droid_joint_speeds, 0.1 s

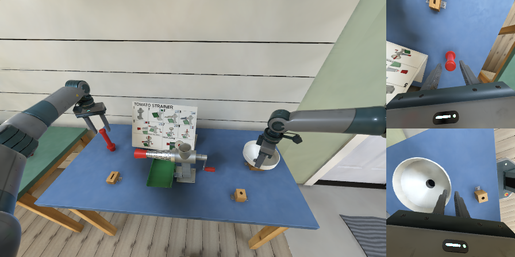R joints 103 46 -121 109 91 -66 -4, 571 -279 126, 0 0 -100, -90 44 0, 24. L joints 74 52 -63 56 -106 96 25, 692 589 169, 0 0 -100, -41 91 0, 58. Torso joints 734. Base. Camera 142 8 689, 76 7 -64, 9 -100 0

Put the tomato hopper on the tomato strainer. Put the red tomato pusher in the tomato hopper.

[0.01, -0.04, -0.13, -0.02, -0.02, 0.13, 0.02, 0.81, -0.06, -0.02, -0.01, -0.04, 0.00, -0.08, -0.01, 0.55, -0.004, 0.000, 0.000, 0.00]
